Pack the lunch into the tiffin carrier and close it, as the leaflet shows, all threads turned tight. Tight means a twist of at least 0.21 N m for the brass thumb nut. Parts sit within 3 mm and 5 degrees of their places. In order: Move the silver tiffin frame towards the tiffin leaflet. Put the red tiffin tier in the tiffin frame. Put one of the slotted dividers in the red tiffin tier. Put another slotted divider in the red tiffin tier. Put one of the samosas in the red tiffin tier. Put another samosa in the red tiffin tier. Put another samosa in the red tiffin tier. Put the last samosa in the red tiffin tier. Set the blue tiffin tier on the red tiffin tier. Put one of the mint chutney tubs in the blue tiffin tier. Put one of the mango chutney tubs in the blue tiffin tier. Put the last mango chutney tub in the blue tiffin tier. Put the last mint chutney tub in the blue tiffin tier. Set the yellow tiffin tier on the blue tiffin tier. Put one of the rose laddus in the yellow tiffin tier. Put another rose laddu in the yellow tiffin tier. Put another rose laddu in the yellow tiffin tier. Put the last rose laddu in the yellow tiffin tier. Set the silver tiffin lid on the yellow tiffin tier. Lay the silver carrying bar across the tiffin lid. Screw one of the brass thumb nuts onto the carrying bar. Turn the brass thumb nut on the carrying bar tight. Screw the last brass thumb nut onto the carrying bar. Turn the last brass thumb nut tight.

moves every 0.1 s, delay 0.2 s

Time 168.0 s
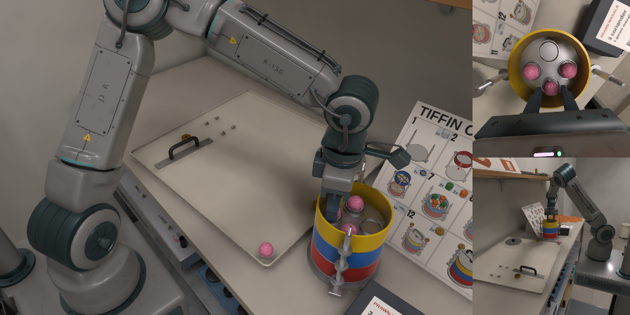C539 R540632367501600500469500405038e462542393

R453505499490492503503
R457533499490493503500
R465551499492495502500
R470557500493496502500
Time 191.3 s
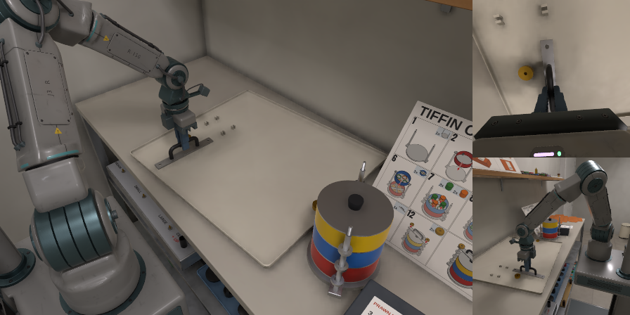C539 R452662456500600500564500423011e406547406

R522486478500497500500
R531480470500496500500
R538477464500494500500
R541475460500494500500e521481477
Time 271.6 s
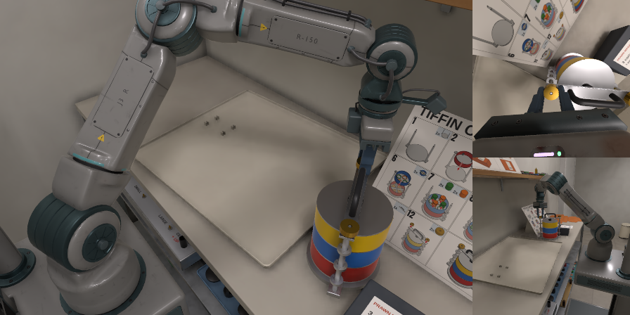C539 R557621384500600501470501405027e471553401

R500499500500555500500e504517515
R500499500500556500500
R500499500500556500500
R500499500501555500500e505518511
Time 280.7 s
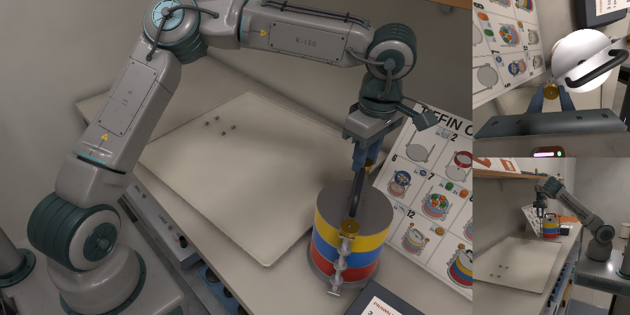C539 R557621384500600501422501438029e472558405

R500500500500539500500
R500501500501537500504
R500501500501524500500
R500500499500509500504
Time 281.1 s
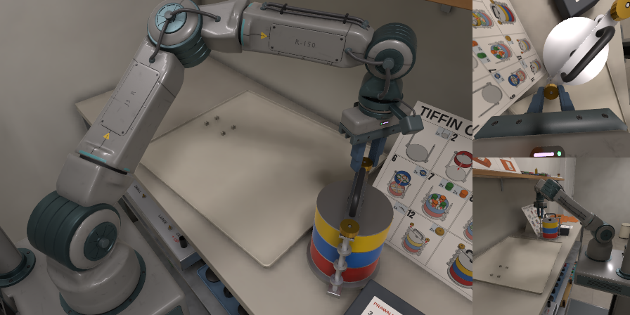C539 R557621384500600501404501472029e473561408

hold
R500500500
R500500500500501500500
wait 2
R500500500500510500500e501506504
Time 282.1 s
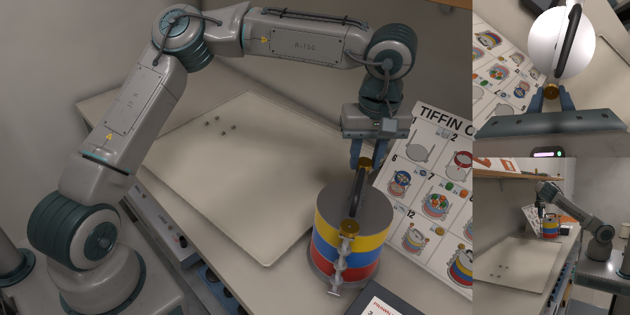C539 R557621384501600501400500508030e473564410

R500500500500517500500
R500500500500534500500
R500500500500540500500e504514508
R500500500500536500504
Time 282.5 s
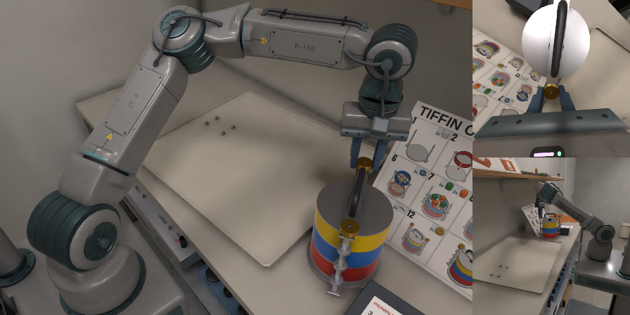C539 R557621384501600501403500526029e474565411

R500500500500523500500
R499500500500509500504
hold
R499500500500501501500
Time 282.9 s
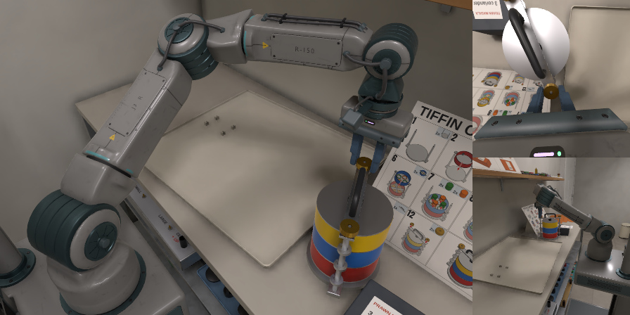C539 R557621384501600501422500563029e475570413

hold
hold
R499500500500512500500
R499500500500523500500
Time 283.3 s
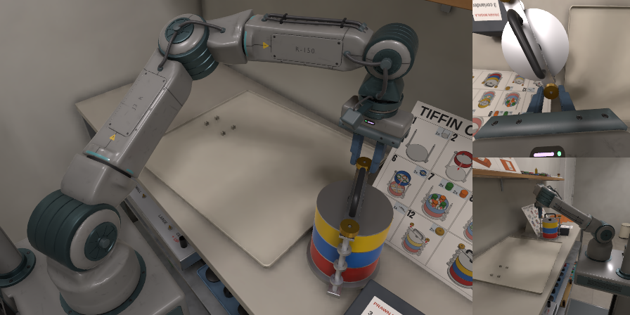C539 R557621384501600501423500564029e475570413

R500500500500518500500
Re502505502
hold
hold
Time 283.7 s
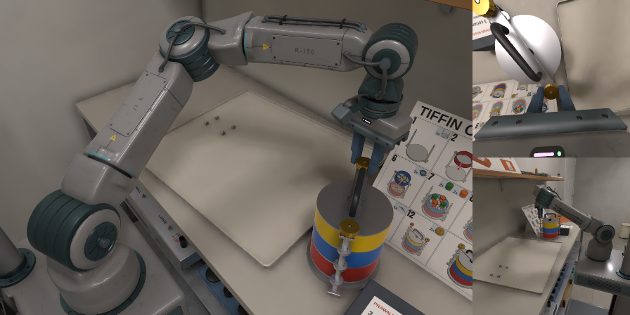C539 R557621384501600501439500579030e475571414

R499500500500516500500
R499500500501533500500
R500500501501540501500e504512504
R500500501500537501504
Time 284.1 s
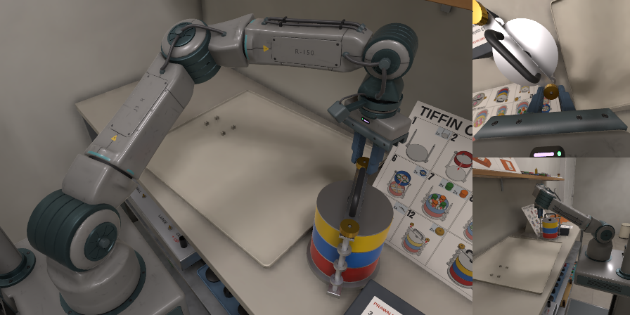C539 R557621384501600501452500588029e475573415

R500500501500523501500
R499500501501509500504
hold
hold
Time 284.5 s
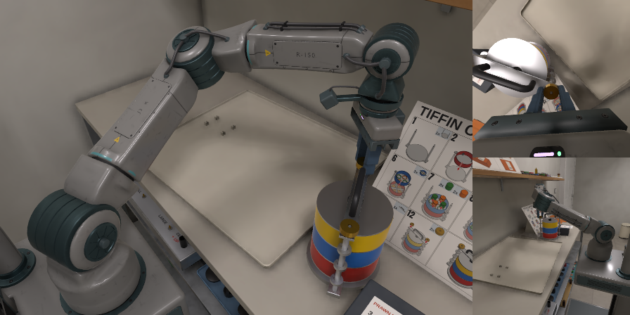C539 R557621384501600501492499600030e477576416

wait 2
R500500500500509500500
R500500500500517500500
R500500501500513500500
hold
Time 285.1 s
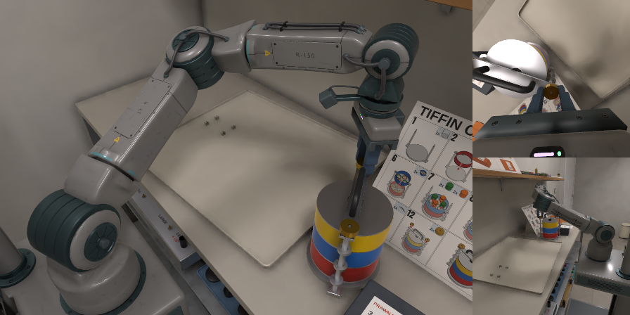C539 R557621384501600501498499600030e477577416

hold
R499500501501500500510
R499500501501500500505
hold
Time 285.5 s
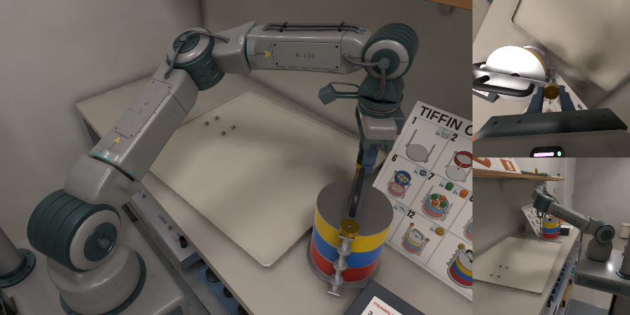C539 R557621384501600501510499600029e477577417

hold
R501500499500496500500
R500500499499478500500e500498499
R500500500499459500500
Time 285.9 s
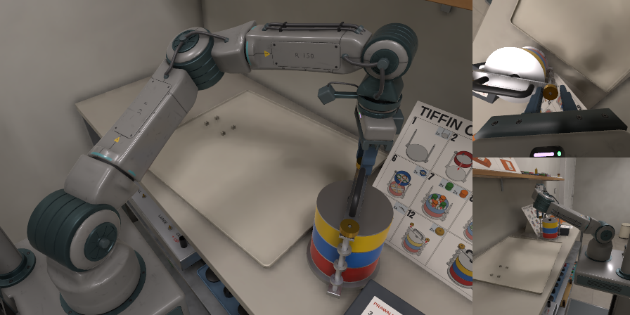C539 R557621384501600501510499599034e477577417

R500500500500450500500e496487495
R500499500500448500500
R500500499500447500500e496486494
R500500500500447499500
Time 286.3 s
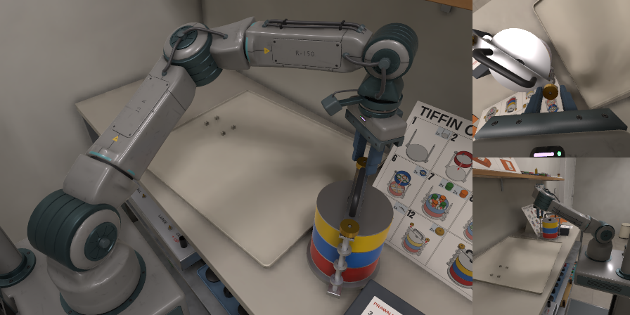C539 R557621384501600501460499592034e476574415

R500500500500448499500e495485492
R500500500500448500500
R500500500500447500500e497485490
R500500499500447500500
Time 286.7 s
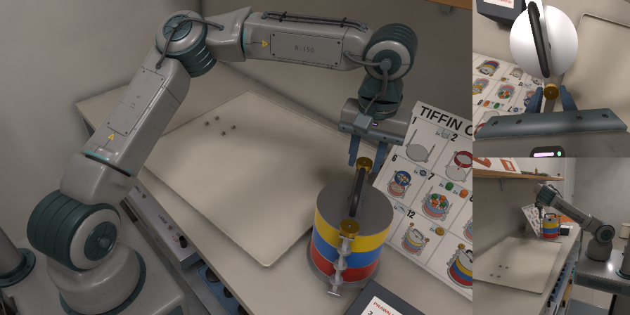C539 R557621384501600501407500537034e474567412

R499500500500448499500e496485490
R500500500500448499500
R500500500500447500500
R500499499500447500500e498485487
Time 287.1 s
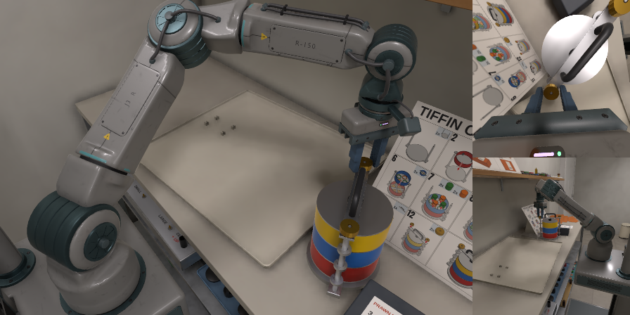C539 R557621384501600501408501460034e472560408

R500500499500448499500
R500500501499451499500
R500500500499469500500
R500500499500489500493
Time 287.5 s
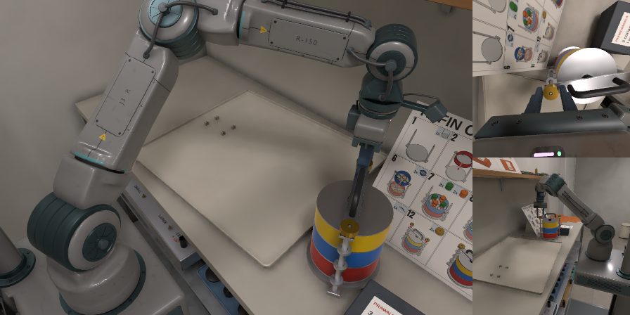C539 R557621384501600501463502407034e471554402

R500500500
R500500500500501500493
hold
R500500500500503500500
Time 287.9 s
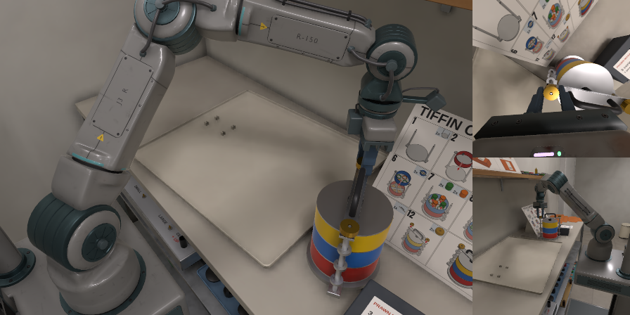C539 R557621384501600501491501400030e471551399

R500500500500517500504e501507507
R500499500500532500500
R500499500500539501500
R500500500501537500500e502511511
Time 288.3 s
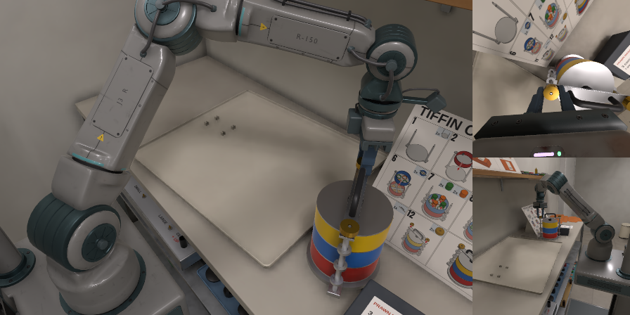C539 R557621384501600501480501402029e471552400

R500500500501523500500
R500500501500509500500
R500500500
hold
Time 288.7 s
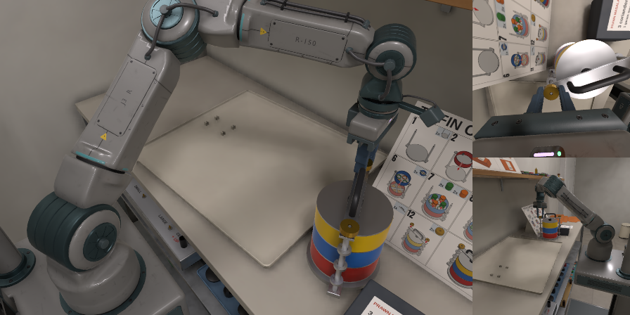C539 R557621384501600501438501422030e472556404

R500500500500502500500
R500500500500512500500
R500500500500520500500
R500500500500515500500
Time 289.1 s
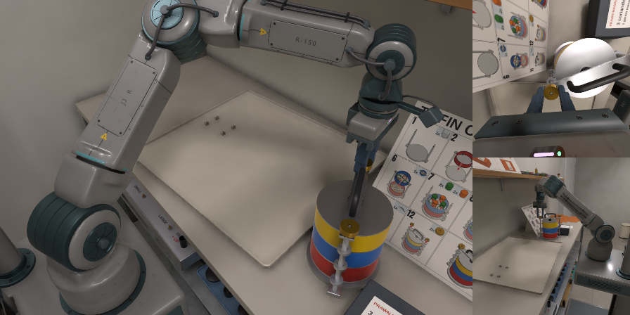C539 R557621384501600501436501423029e472557405

R500500500500506500500
hold
hold
R500500500500517500500
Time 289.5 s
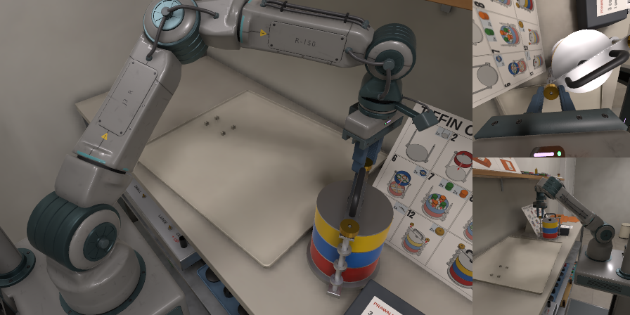C539 R557621384501600501422501437029e472558406

R500500500500533500500e502511509
R500500500500539500500
R500500500501537500500
R500500500501524500500
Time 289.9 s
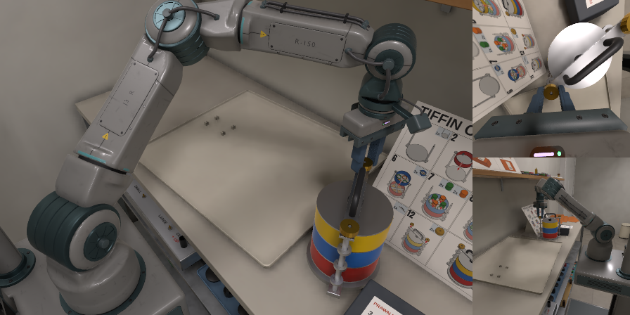C539 R557621384501600501409501458029e472560408

hold
hold
hold
R500500500500508500500e501506504
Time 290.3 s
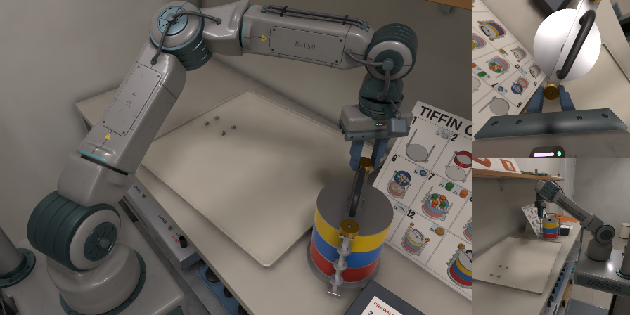C539 R557621384500600501400501491029e473563409

R500500500500514500500
R500500500500511500500
hold
hold
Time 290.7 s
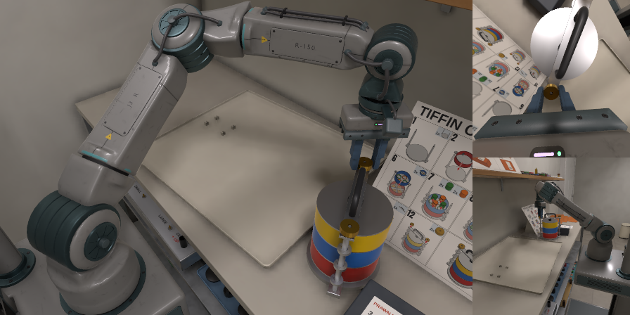C539 R557621384500600501400500501030e473564410

R500500500500517500500
R500500500500533500500
R500500500500539500500e503513508
R500500500500537500500
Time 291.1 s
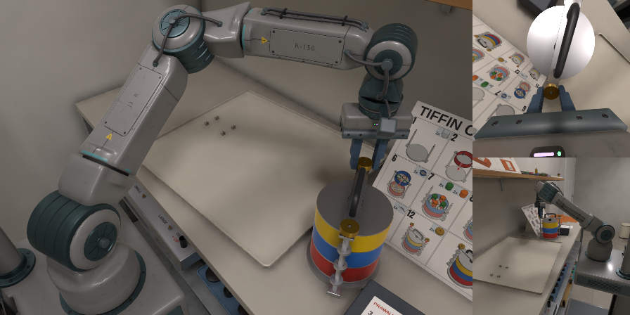C539 R557621384501600501401500514030e474565411

R500500500500523500504
R500500500500509500504
hold
hold
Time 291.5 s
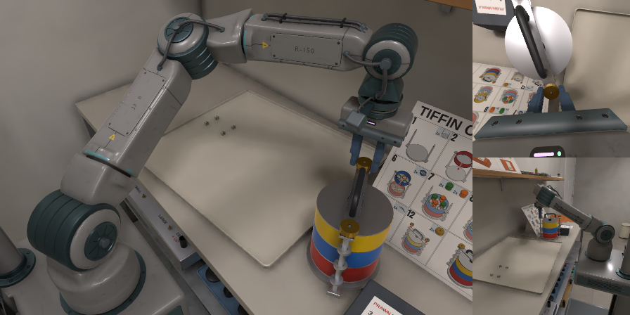C539 R557621384501600501419500558029e475569413

hold
hold
R499500500500508500500
R499500500500514501500
R500500500500511501500
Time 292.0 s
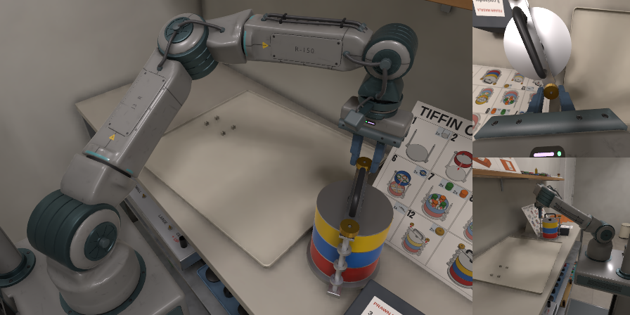C539 R557621384501600501420500560029e475569413

hold
hold
R500500500500512500500e501506503
R500500500500521500500
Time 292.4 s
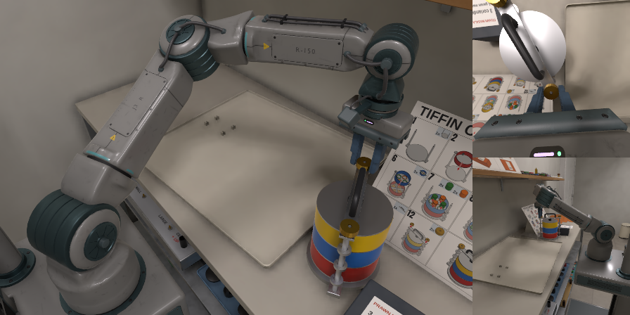C539 R557621384500600501428500569029e475570414

R500500500500516500500
hold
R499500500
hold
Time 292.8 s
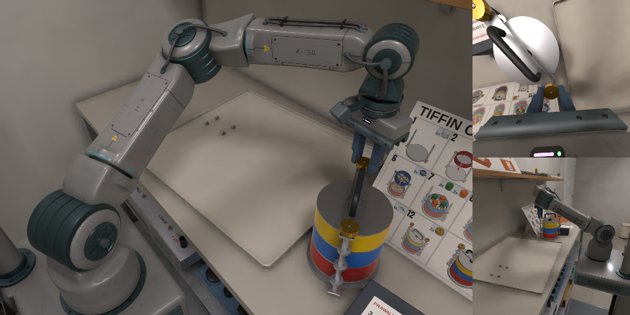C539 R557621384500600501443500582029e476572415

R499500500500503500500
R499500500500517500500
R499500500500531500500e503510504
R500500501500538500500
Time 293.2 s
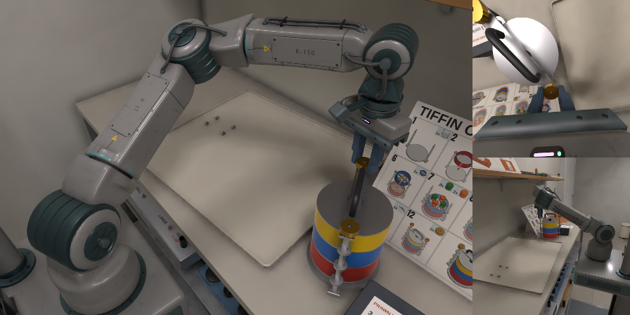C539 R557621384501600501447500585029e476573415

R500500501501537500504
R500500501501524500504
hold
R500500501500502501500
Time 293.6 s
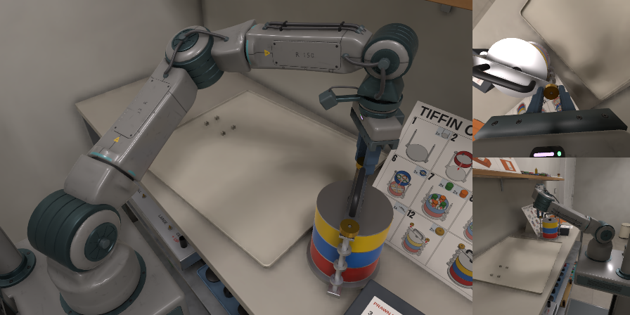C539 R557621384501600501496499600030e476576416

hold
hold
hold
R500500500500510500500e502505502
R500500501500518500500
